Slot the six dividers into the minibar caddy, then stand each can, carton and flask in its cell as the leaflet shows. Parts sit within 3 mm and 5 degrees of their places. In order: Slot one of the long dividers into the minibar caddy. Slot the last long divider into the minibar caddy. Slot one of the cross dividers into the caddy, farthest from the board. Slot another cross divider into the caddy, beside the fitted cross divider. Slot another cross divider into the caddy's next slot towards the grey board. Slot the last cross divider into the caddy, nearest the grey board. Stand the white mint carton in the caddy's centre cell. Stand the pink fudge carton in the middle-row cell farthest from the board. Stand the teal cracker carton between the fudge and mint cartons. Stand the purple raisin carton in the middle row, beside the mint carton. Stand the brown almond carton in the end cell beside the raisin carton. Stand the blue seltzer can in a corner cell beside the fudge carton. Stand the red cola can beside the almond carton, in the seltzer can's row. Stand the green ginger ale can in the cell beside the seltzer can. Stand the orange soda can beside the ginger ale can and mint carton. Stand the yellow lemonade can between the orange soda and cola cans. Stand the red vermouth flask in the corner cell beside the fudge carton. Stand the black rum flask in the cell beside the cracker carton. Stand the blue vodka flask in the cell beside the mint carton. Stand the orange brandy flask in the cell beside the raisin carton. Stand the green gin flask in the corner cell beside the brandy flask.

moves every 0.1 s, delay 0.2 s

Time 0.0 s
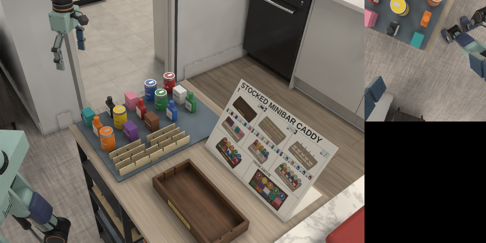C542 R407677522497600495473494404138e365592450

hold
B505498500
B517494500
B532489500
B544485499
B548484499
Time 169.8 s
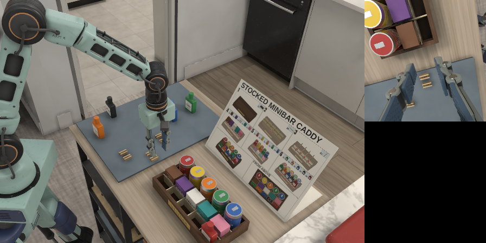C542 R483717457501600500417500445036e412598440

R470503547
R471504547
R471504546
R471503545
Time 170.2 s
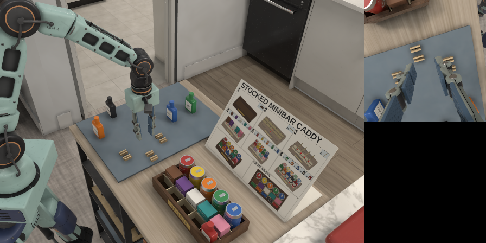C542 R471719477500600499416500445036e406597446

R470503546
R470503546
R471503545501501500500
R471504546
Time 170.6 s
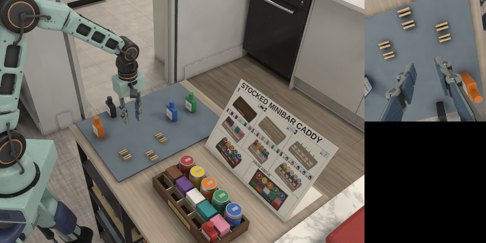C542 R458720497500600499416500445036e402598452

R470504547
R470504547
R471503545
R472503544
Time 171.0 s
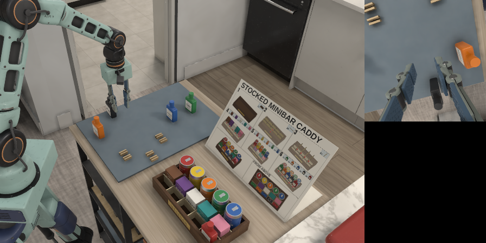C542 R445722517500600499416500446036e399601460

R475503540
R481502529
R488501518
R495500508
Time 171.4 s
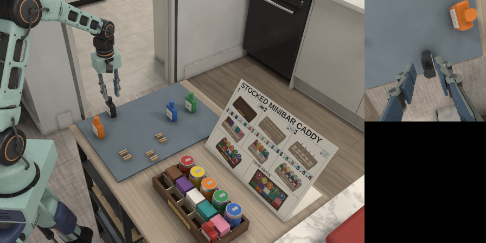C542 R433723535501600499416500446036e396606470

hold
hold
hold
R501504500
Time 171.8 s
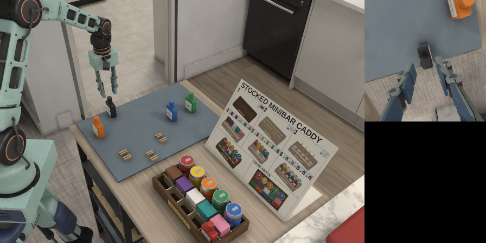C542 R431723538500600500416500446036e395607473

R501509500
R500516500
R500519500
R500516500501500500500
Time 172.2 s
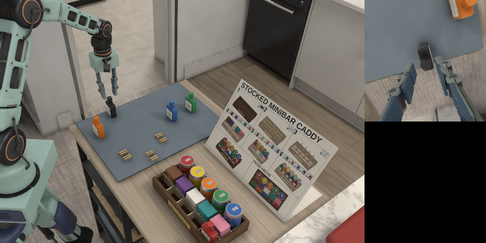C542 R432726538500600500416500446036e395608473

R500511499
R500506499
hold
R500500501
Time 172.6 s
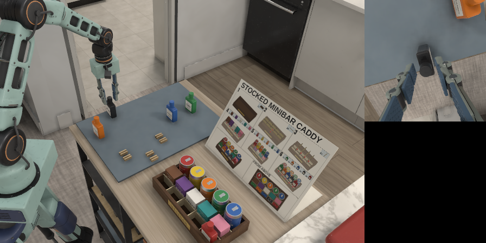C542 R431732538500600500416500446036e397610476

hold
hold
hold
R500500500500500500473
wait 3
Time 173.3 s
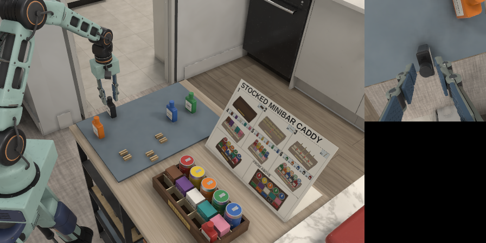C542 R431732538500600501416501446036e397610476

hold
hold
R501495498
R503487495
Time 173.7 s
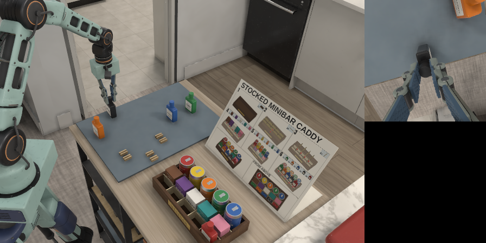C542 R431732538500600500416500446019e397610476

R509480486
R517478473
R524479463
R528481457
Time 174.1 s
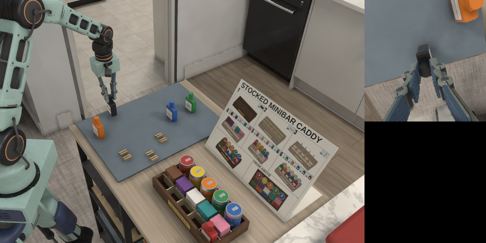C542 R433728535501600501416501446018e396607472

R529486454
R529490454499499500500
R530491453
R530492454
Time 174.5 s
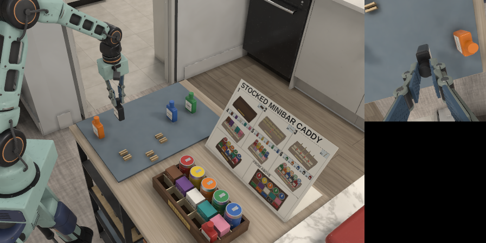C542 R444720518500600501416501446018e398600460

R529494454
R529494453
R530494453499499500500
R529495454
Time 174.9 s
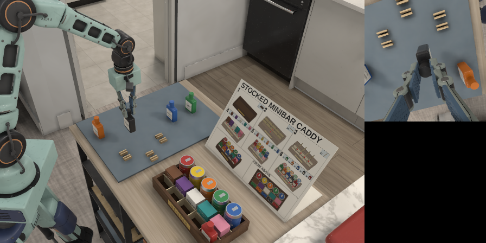C542 R457716498500600501416501445018e401597450

R530495453
R530494452
R529494454
R529495454499499500500
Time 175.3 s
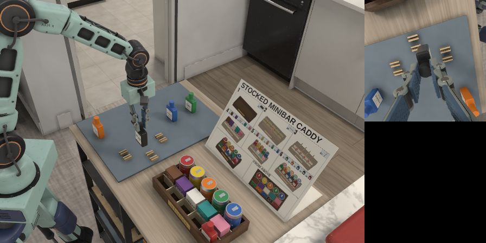C542 R470714477500600501417500445018e404596444

R530495454
R531494453e514505495
R530494452e515505495
R530494453
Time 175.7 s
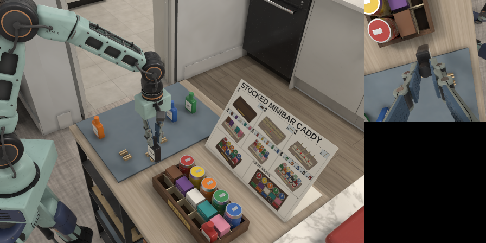C542 R483712457499600500417500444018e409597440

R530495453500499499500
R529495454
R530494453
R530494453
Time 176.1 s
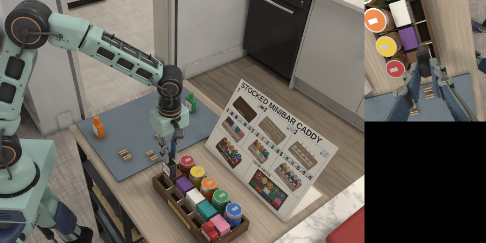C542 R496709437499600501418500443018e417599437

R528495455
R528495456
R523496465
R516497475
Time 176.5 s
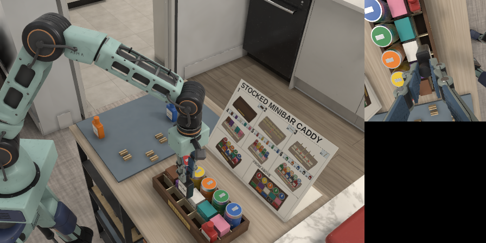C542 R508707416499600501418500443018e428605431

R508498486
R503499495
R501500499
hold
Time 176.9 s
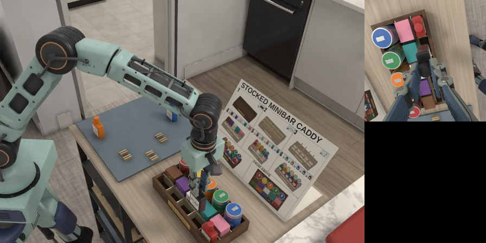C542 R516705405500600501418500443018e435609427

R500500500500499500500
hold
hold
R500505500
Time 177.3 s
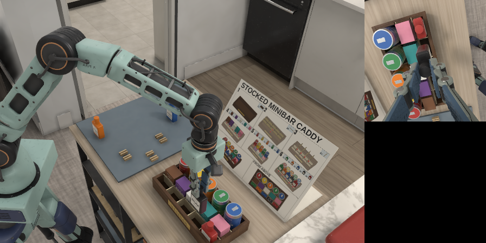C542 R516705404500600501418500442018e435609427

R500512500500499500500
R500521500
R500527500
R500531501
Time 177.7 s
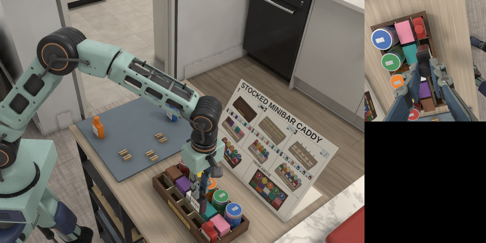C542 R516708404500600501419500442018e436610427

R500533501
R500532500
R500529500
R500522500
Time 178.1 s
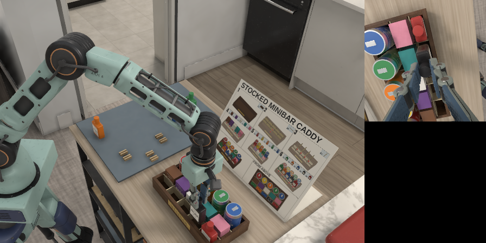C542 R516721405499600501419500441018e440613427

R500515500
R500507500
R500502500
hold
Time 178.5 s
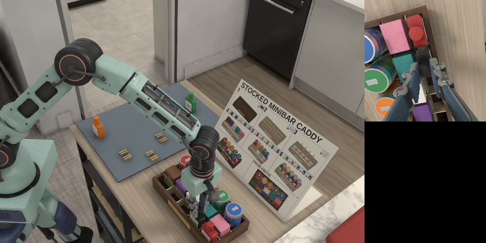C542 R516731405500600501419500441018e443617427

hold
R500500500500500500517
hold
hold
R500500500
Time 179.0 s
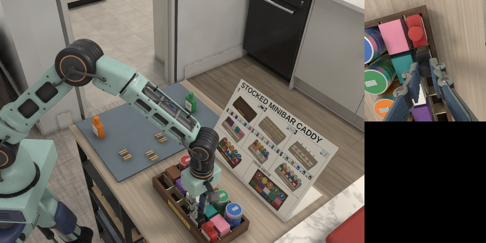C542 R516732405500600501419500441019e443617427

hold
hold
R500496500
R500489500
R500477502
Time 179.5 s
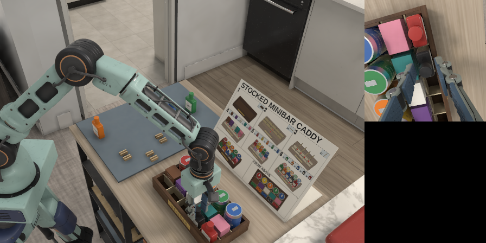C542 R516732405500600501419500441036e443617427

R499465507
R497461518
R494467533
R493478544
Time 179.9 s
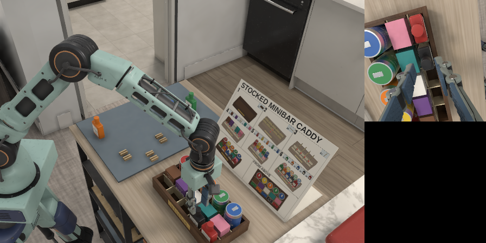C542 R516722406500600501419500441036e440613427

R492490550
R491498553
R491503552
R491505553e493500523
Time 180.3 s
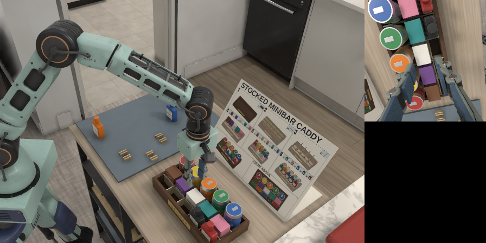C542 R513712423500600501419500441036e432608434

R491506553
R491506552
R491505552500501500500
R492505552
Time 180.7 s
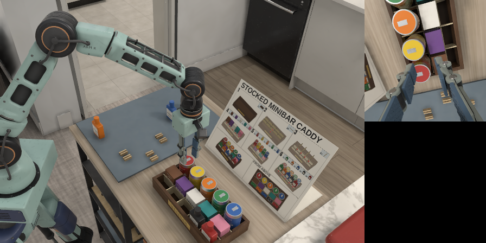C542 R509714446500600500419500442036e429608443

R492506553
R491507553
R491506554
R491506552
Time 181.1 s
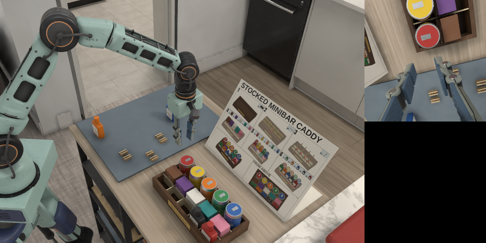C542 R505716469500600500418500442036e427610452

R491506552
R491506552
R492506553
R492506554
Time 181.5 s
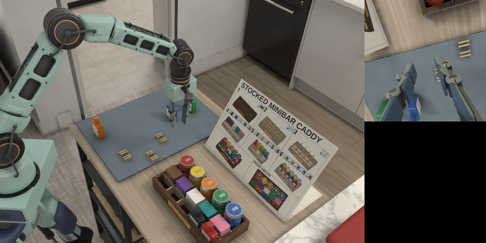C542 R502719492500600500418500442036e426614462

R491506554
R491505551
R492505547
R493504540
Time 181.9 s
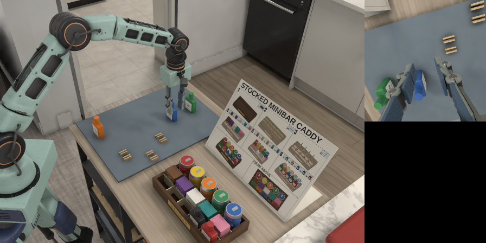C542 R498721515500600499418500442036e426623472

R496503527
R498502514
R500501505
R500500501
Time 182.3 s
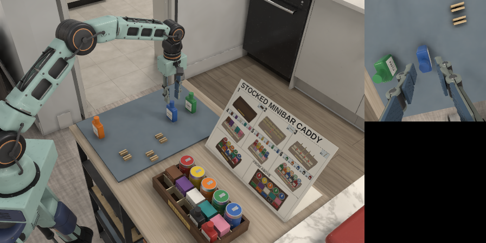C542 R495723532500600499418500442036e427631480

hold
hold
R500504500500501500500
R501509500
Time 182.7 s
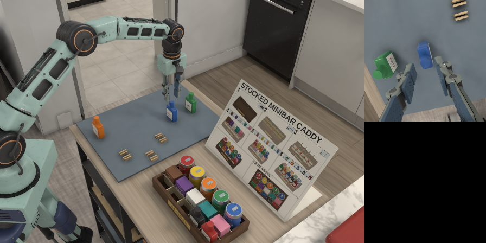C542 R495723533500600500418500442036e427632481

R500515500
R500518500
R500516500
R500510500
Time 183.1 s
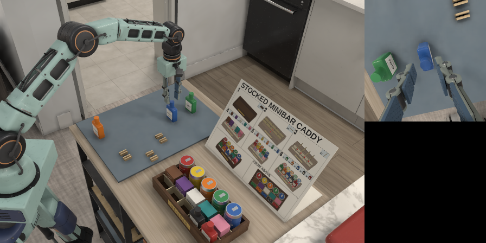C542 R495727533500600500418500443036e428633481

R500505500
hold
hold
hold
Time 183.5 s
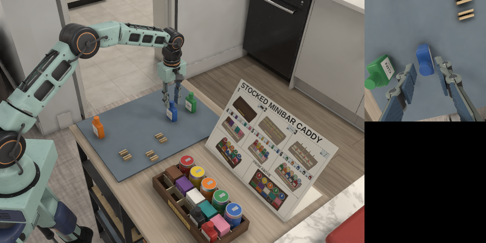C542 R495732533500600500418500443036e428635482

R500500500500500500474
hold
hold
hold
hold
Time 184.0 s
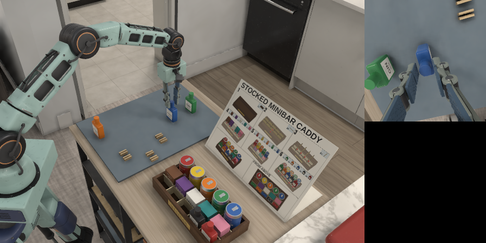C542 R495732533500600500418500443022e428635482

hold
R500495498
R501486496
R502477487
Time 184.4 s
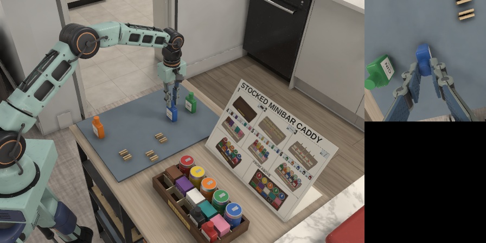C542 R495732533500600500418500443019e428635482

R503470474
R504469462
R505473454
R505479450
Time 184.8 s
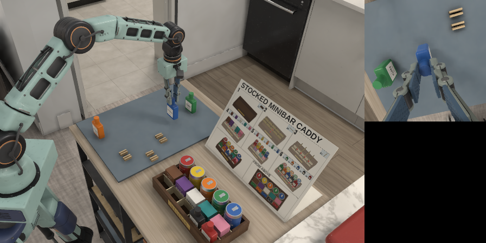C542 R496721525501600500418501443019e427628478

R505483448e493478478
R506485446
R506487447
R506489447
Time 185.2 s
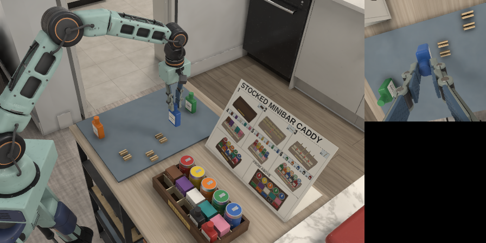C542 R498713503500600501418501443019e423616467

R506490446
R506490446
R506491446
R506491446
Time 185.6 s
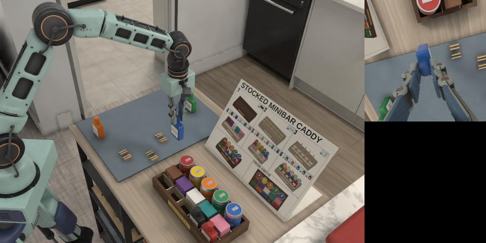C542 R501708480500600501418501443019e421608456

R506491446
R505491447
R506492445
R506493445
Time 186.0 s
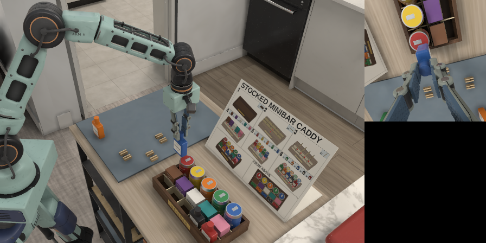C542 R503704457500600500418500443019e421604446

R506494445
R505497448
R506501449
R505506459
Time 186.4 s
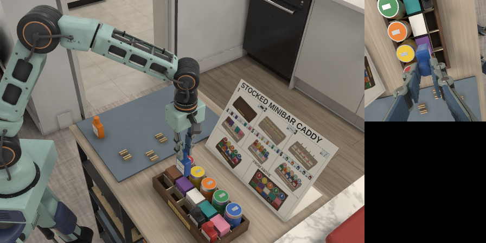C542 R505701433500600501418500443019e422602438

R503510474
R501509487
R500504495
hold
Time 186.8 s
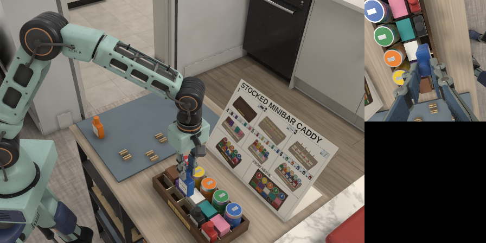C542 R507704418500600501418500443019e426603432

R500500500
hold
R500503500
R500507500
R500516500
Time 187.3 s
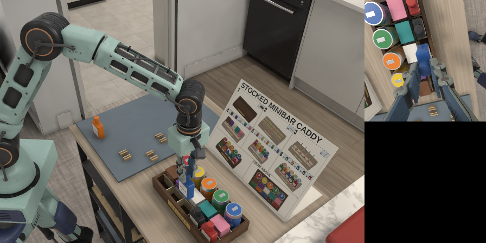C542 R507705417500600500418500443019e426604432

R501524500
R500530500
R500533501
R500533501
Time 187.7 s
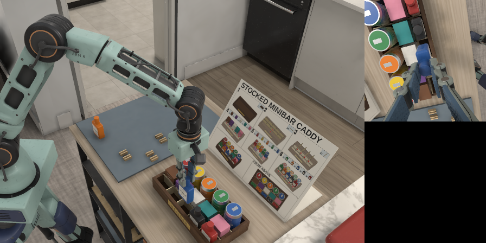C542 R507711417500600500418500443019e428605432

R500532500
R500526499
R499519500
R500510501
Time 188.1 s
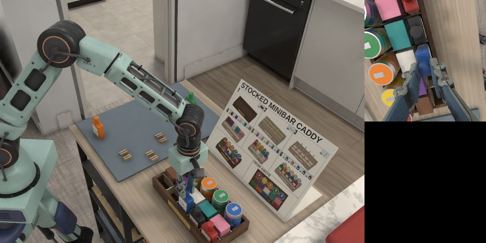C542 R507725417500600500418500443019e434609433

R500504500
hold
hold
R500500500500500500517
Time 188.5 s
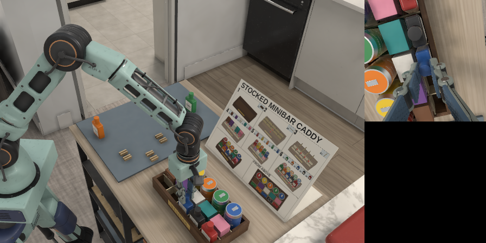C542 R507731417500600500418500443019e436611433

hold
hold
hold
hold
